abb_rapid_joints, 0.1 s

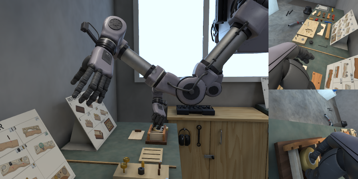R joints 1 17 95 56 -95 -126, 396 -263 50, 38 15 -91, -53 84 -8, 2, tips 16 34 124, 21 58 125, 5 45 63, -12 43 56, -28 41 51. L joints 33 5 94 -35 -108 118, 572 420 366, 63 13 -77, 49 -84 25, 96, tips 15 12 123, 26 -105 124, 5 -106 125, -16 -106 122, -40 -102 103. Torso joints 668. Base. Camera 315 1000 439, 16 -98 -13, -99 -16 -2
T_ROB_R: MoveAbsJ [0.8,16.8,95.1,55.7,-94.6,-126.0], vmax, fine, tool0;
T_ROB_R: g_MoveTo 2.4;
T_ROB_R: Set_thumb [15.7,33.8,123.9];
T_ROB_R: Set_index [21.4,57.6,125.4];
T_ROB_R: Set_middle [5.0,44.8,62.6];
T_ROB_R: Set_ring [-11.8,43.0,56.0];
T_ROB_R: Set_little [-27.8,40.5,51.1];
T_ROB_L: MoveAbsJ [32.9,4.5,94.5,-35.1,-107.7,118.4], vmax, fine, tool0;
T_ROB_L: g_MoveTo 96.0;
T_ROB_L: Set_thumb [15.0,12.0,123.1];
T_ROB_L: Set_index [25.9,-105.4,124.4];
T_ROB_L: Set_middle [5.0,-106.2,125.3];
T_ROB_L: Set_ring [-16.1,-106.3,121.7];
T_ROB_L: Set_little [-39.7,-102.0,103.2];
Set_torso [667.7];
Set_base [0.0,0.0,0.0];

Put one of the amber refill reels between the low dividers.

T_ROB_R: MoveAbsJ [0.8,16.7,94.6,55.6,-94.4,-126.4], vmax, fine, tool0;
T_ROB_R: g_MoveTo 0.0;
T_ROB_R: Set_thumb [19.2,48.1,119.0];
T_ROB_R: Set_index [20.3,43.1,119.6];
T_ROB_R: Set_middle [5.0,44.6,63.1];
T_ROB_R: Set_ring [-11.6,42.6,55.9];
T_ROB_R: Set_little [-27.6,40.6,51.1];
Set_base [-0.1,0.1,0.0];
